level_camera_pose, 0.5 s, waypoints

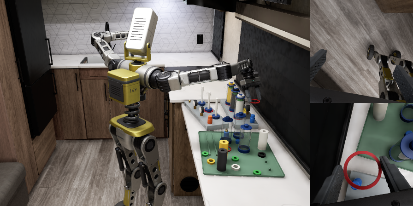R 568 648 1619, 21 87 -44, -91 1 -41, 60. L -136 566 2191, 0 100 0, 68 0 -74, 110. Base. Camera 862, -1 38 93, 100 1 0
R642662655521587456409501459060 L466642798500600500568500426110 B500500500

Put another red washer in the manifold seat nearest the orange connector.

R623655676535587466431500428052
